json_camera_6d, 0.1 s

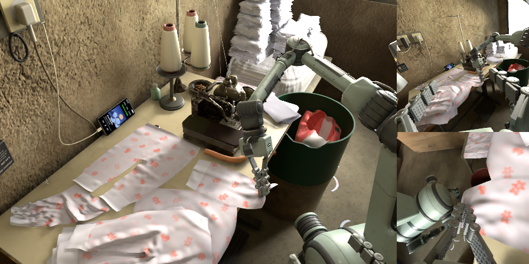R 193 170 977, 19 97 15, -78 5 62, 2. L 214 200 566, -35 -55 76, 94 -17 30, 116. Camera 1536, 1 -76 -65
{"right": {"position": [0.193, 0.170, 0.977], "rotation": [-0.593, 0.236, -0.770, -0.783, 0.055, 0.619], "gripper": 0.002}, "left": {"position": [0.214, 0.200, 0.566], "rotation": [0.035, -0.815, -0.578, 0.938, -0.173, 0.301], "gripper": 0.116}}

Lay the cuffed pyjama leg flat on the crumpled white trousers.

{"right": {"position": [0.198, 0.174, 0.978], "rotation": [-0.591, 0.243, -0.769, -0.781, 0.065, 0.621], "gripper": 0.000}, "left": {"position": [0.214, 0.200, 0.567], "rotation": [0.035, -0.815, -0.578, 0.938, -0.173, 0.300], "gripper": 0.116}}
